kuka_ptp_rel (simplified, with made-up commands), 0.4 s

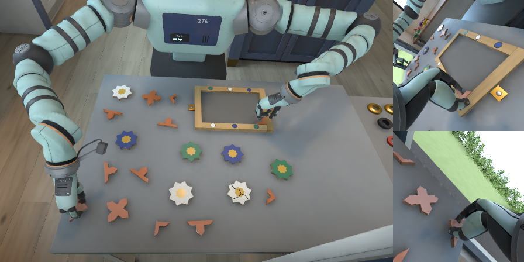R joints 75 60 -51 83 79 -78 63, 676 -266 888, 0 0 -100, 100 0 0, 7, tips 13 27 104, 13 54 105, 5 38 53. L joints 56 93 -41 129 133 -77 -20, 381 254 896, 0 19 -98, -1 98 19, 11, tips 12 -22 104, 12 -56 105, 5 -36 62. Torso joints 167. Base. Camera 843 -25 1482, -56 7 -83, 1 100 7

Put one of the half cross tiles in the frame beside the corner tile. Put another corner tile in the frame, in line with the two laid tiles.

R: PTP_REL {A1 1.16, A2 1.00, A3 0.63, A4 10.05, A5 4.22, A6 -3.06, A7 -0.57}
R: GRIP(0.0)
L: PTP_REL {A1 3.88, A2 -1.80, A3 -0.85, A4 -3.78, A5 -4.63, A6 2.22, A7 14.35}
L: GRIP(10.1)
L: SET_thumb({thumb_x -0.9, thumb_y 0.7, thumb_z 0.0})
L: SET_index({index_x -0.3, index_y -1.2, index_z -0.1})
L: SET_middle({middle_x 0.1, middle_y -0.8, middle_z -0.3})
